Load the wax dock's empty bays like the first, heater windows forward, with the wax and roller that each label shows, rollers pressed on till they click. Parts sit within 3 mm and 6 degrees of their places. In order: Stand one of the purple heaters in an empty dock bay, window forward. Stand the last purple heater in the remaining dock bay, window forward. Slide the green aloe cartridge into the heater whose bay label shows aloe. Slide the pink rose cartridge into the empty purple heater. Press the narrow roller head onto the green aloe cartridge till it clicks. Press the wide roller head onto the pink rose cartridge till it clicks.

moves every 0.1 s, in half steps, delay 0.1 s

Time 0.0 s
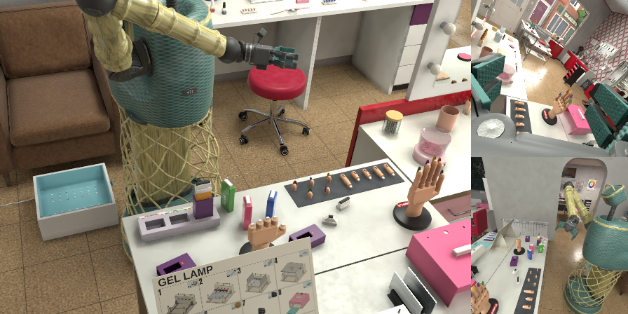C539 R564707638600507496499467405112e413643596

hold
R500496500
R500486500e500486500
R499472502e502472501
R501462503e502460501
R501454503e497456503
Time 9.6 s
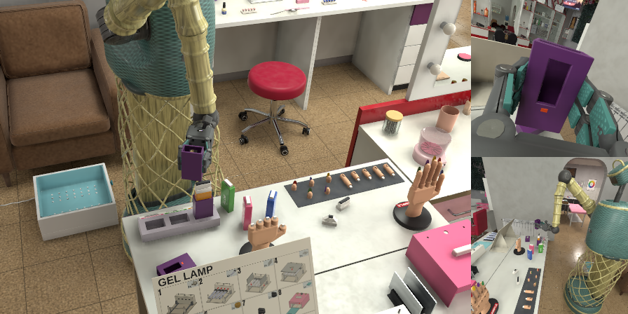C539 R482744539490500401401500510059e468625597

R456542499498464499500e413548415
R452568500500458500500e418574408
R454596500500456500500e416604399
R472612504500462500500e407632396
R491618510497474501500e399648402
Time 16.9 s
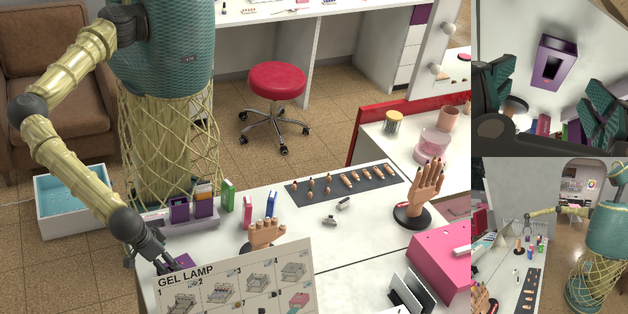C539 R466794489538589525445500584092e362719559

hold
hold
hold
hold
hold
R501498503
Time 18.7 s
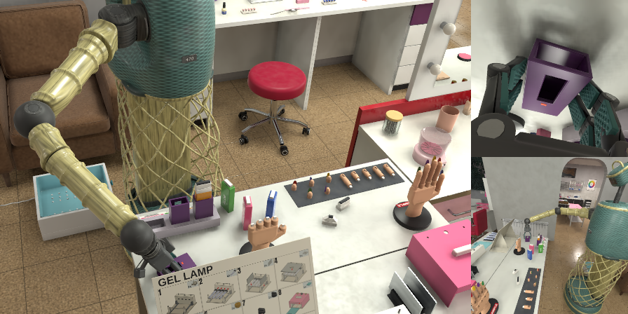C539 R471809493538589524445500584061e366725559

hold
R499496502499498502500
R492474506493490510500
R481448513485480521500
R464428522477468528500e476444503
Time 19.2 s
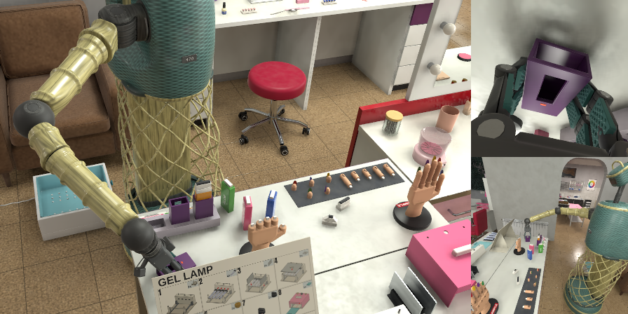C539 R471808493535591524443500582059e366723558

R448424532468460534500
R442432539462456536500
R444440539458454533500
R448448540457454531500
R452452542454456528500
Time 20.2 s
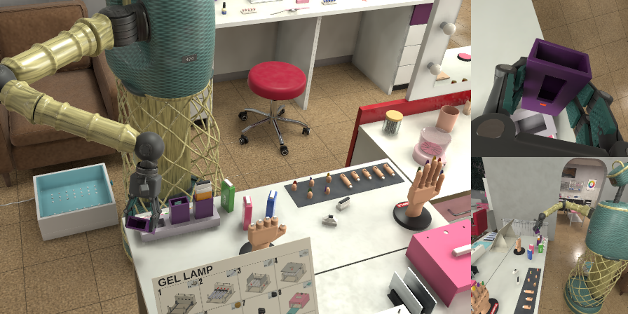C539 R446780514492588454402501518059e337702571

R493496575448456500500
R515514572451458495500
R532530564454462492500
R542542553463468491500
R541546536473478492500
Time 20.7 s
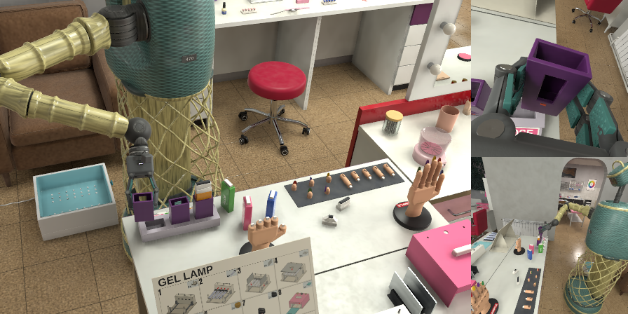C539 R446781533517558420402500479059e323708581

R531536520483488495500
R516520509492494498500
hold
hold
hold
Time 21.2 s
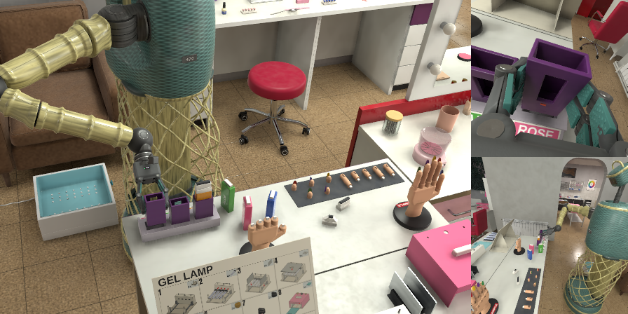C539 R452788538529545415405500468059e326713579

hold
hold
hold
R500502500
R501506498
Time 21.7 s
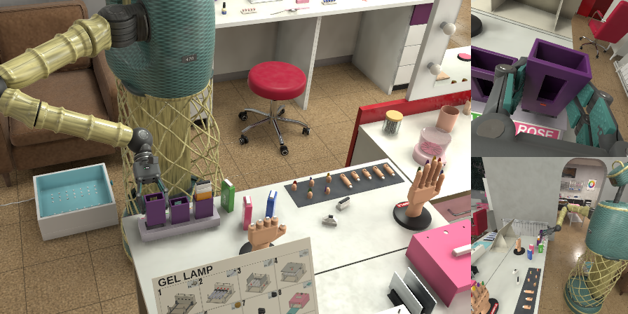C539 R452788538529545416405500468059e326713579

R499508496
R499508497
R500508500
R502508501
R502508501
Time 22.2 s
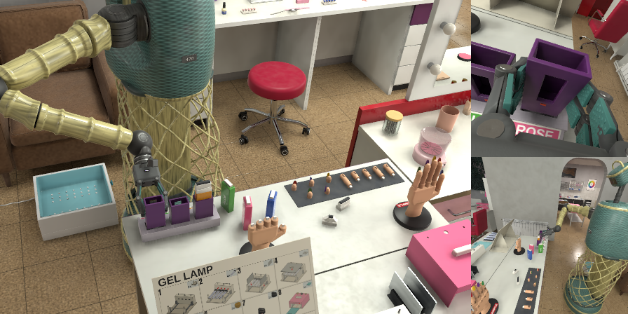C539 R452791537529545416405500468059e327714578

R501510503
R499510502e497508501
R501512503e499514502
R502512501e503508499
R502512501
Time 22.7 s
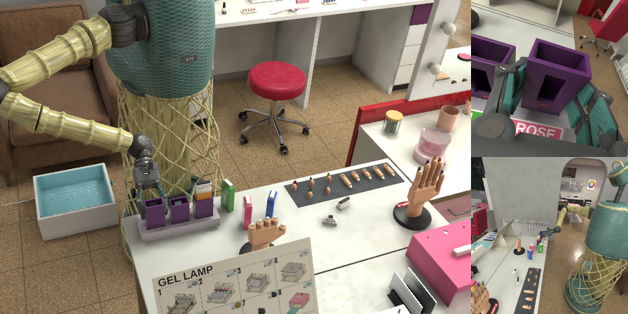C539 R452793537528545415405500468059e327716578

R502510501
R501510503
R501510503
R502510501
R502510501
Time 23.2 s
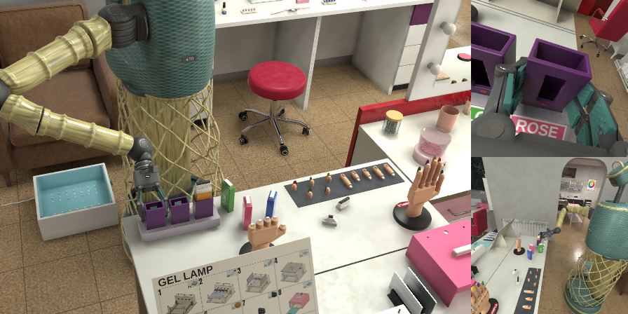C539 R452797537528545416405500468059e328717577

hold
R502504501
hold
hold
R502502501499498502510
R502502501499500502504
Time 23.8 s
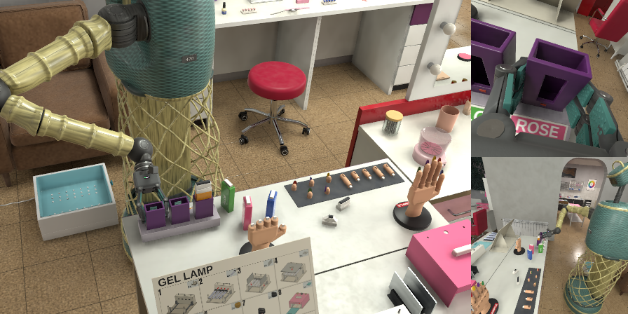C539 R452797537529545415405500468059e329717577

R501500503502500501500
R500494506
R493480521
R487466536
R484456545
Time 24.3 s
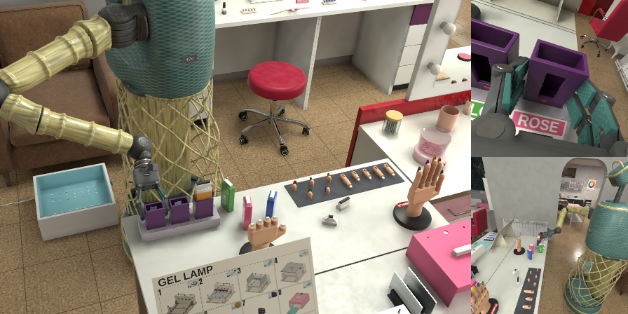C539 R451795540529546416405500468064e328717578

R486448546
R502434521511498505500
R521422494522494509500
R534422477529482513500
R539428474531470516500
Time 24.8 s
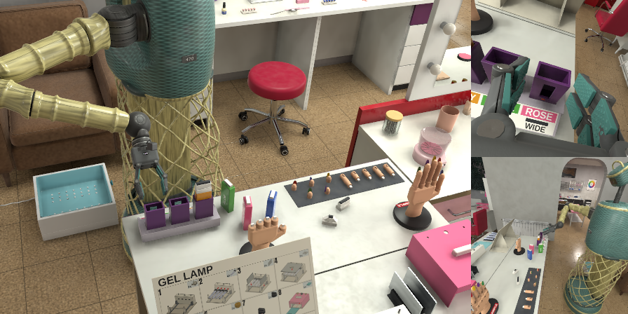C539 R452778545530556422407499464063e321710583

R540434479531462516503
R543438484530458518500
R545442489528454519504e518462489
R554444496526450523500e533458475
R559448506524446524503e554452462
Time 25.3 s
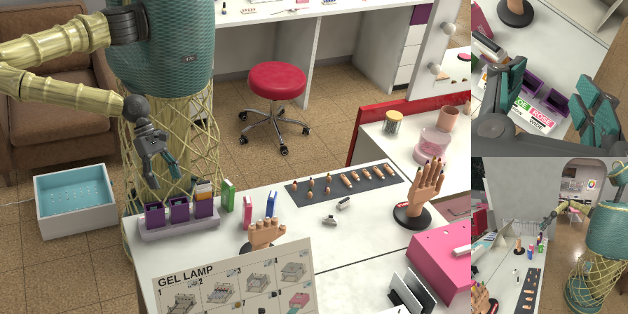C539 R463761541541579454427499432069e321697583

R564454518521442525500e566448456
R566466529517440526500e582452450
R568478538511438524503e586458451
R570492545506438521506e586472453
R570506551503436511500
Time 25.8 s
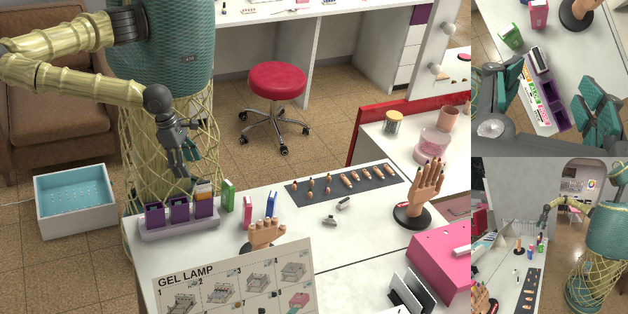C539 R480752547536593490474499404078e339685571

R569520553501434504500
R570532551502434501500
R573542550501434498504
R576556546501434498500
R574564540500438500500
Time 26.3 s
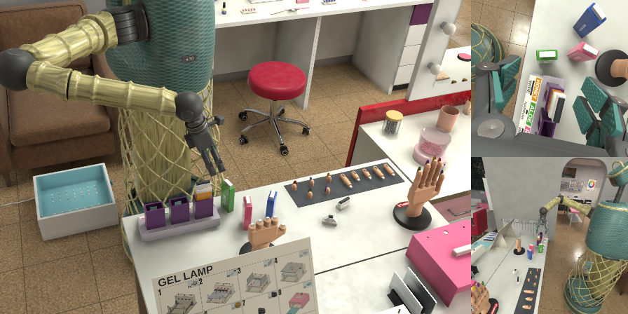C539 R500760560532594512534500406082e361684561

R557562526500452500500
R538550514501470498500
R517526505501486498500e521524492
R503508503
hold
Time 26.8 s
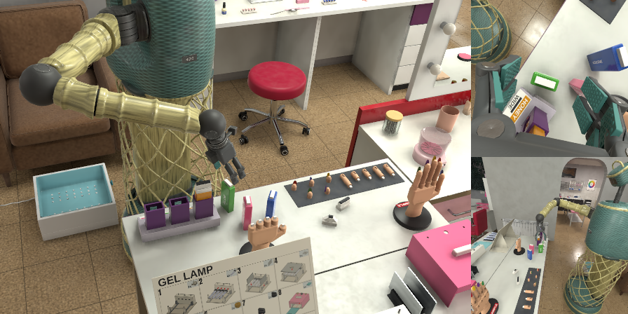C539 R511772565527594522562500422082e378691554

R500502500498500499500
R502500501
hold
R499504502500500500496
R503522505500502500500
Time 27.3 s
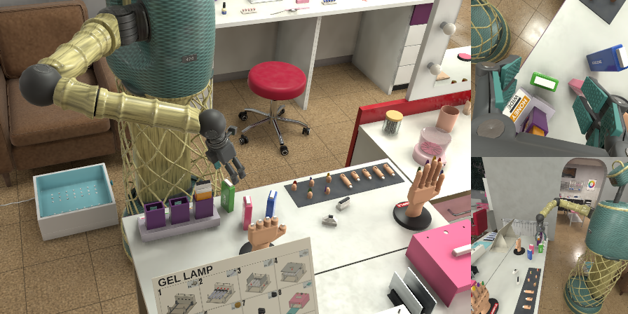C539 R511772565527594521562500422082e378692554

R506542506499506502494
R510554509499508502500
R510556507499508502500
R506546506
R503532505500502500488
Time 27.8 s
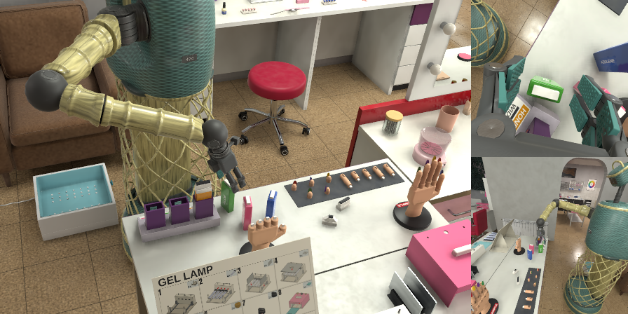C539 R513785567527594520558500419074e382695553

R503518503
R502506501500500500482
hold
hold
hold
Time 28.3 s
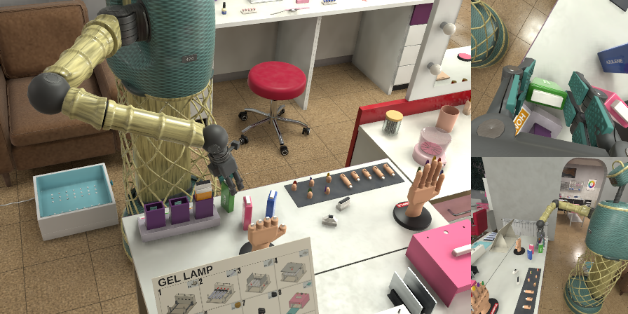C539 R513788567527594520558501418049e383697553

R499494502500502500495
R496472505500512500500
R489448507498526499500
R472426508498544499500e452462514
R458416508500556500500
R449420503502560501500
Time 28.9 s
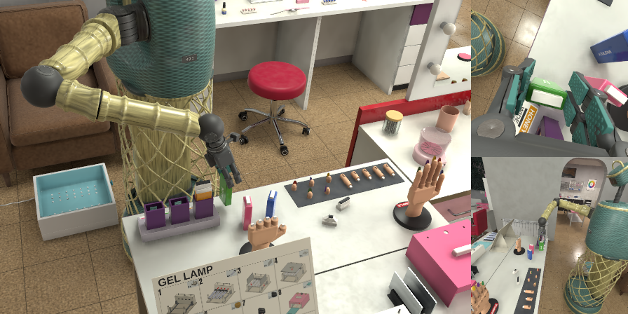C539 R511778568530594513541500409049e377692555

R449430497502562501500
R450438491500564500500
R449442488499562502500
R447446483501562503500e449478524
R444452478499564502500e449484524
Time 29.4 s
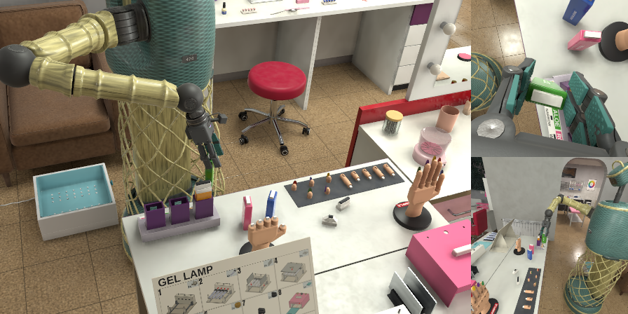C539 R496760567534594495484500401049e360681562

R444458472499564502500
R444460466499562502500
R443468453499562502500
R444482443499564502500
R451504428500564500500
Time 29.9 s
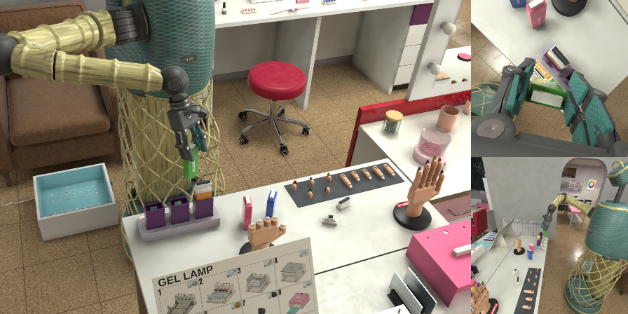C539 R481748559525594477432500427049e348677568

R462524421500558500500e498512499
R480538435499546502500e512516489
R494540458499532502500
R502524480499516502500
R502508494
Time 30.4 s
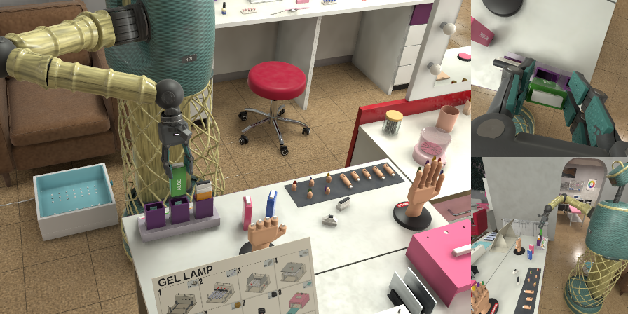C539 R472754542512594469406501465049e347679568

hold
R499500502500500500500
hold
R502500501
hold
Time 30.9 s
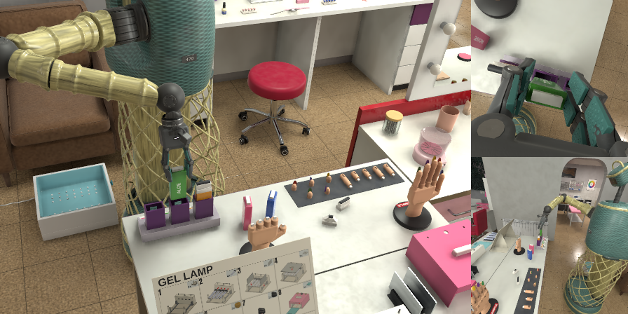C539 R472756541511594469405500467049e348679568

hold
R501500496
R503502490500502500500
R505504489
R505506489
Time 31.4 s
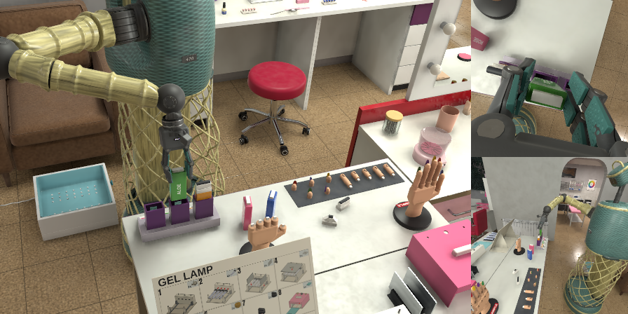C539 R472756540511594469405500468049e348679567

R504506493
R501506496
R500510500
R501516503
R501514503
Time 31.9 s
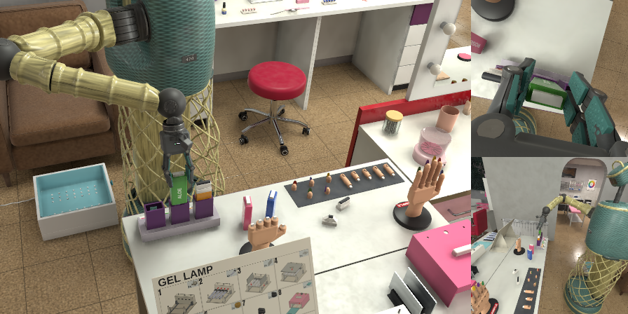C539 R473759538511594469405500468049e349680567

hold
hold
R500506500
R500530500
R502558501
